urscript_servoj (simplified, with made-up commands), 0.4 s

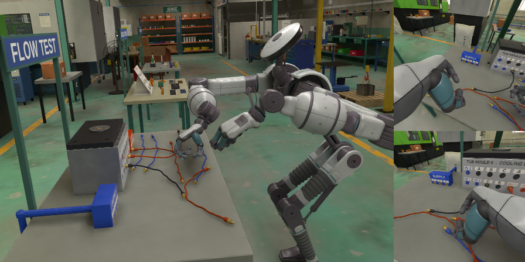R joints 124 7 -95 102 -136 62 -64, 675 349 93, -3 54 -84, 100 6 0, 10, tips 24 37 133, 26 79 135, 9 54 93. L joints 148 110 -96 120 -97 60 -120, 568 586 222, 32 -46 -83, -80 -60 2, 9, tips 24 -37 133, 26 -80 135, 9 -54 92. Torso joints 310. Base. Camera 756 1872 667, -7 -96 -28, -99 9 -5
right: servoj([2.1626, 0.1284, -1.6590, 1.7866, -2.3743, 1.0772, -1.1132])
right: rq_move(234)
right: set_thumb([0.024, 0.037, 0.133])
right: set_index([0.026, 0.079, 0.135])
right: set_middle([0.009, 0.054, 0.093])
left: servoj([2.5776, 1.9247, -1.6717, 2.0929, -1.6890, 1.0547, -2.0986])
left: rq_move(235)
left: set_thumb([0.024, -0.037, 0.133])
left: set_index([0.026, -0.080, 0.135])
left: set_middle([0.009, -0.054, 0.092])
set_torso([0.310])
set_base([0.000, 0.000, 0.0000])

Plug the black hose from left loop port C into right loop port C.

right: servoj([2.0924, -0.0678, -1.6281, 1.5314, -2.3700, 1.0221, -1.2282])
right: rq_move(235)
right: set_thumb([0.024, 0.036, 0.133])
left: servoj([2.5786, 1.9473, -1.6600, 2.0691, -1.6282, 1.0531, -2.1991])
left: rq_move(234)
left: set_middle([0.009, -0.054, 0.093])
set_torso([0.312])
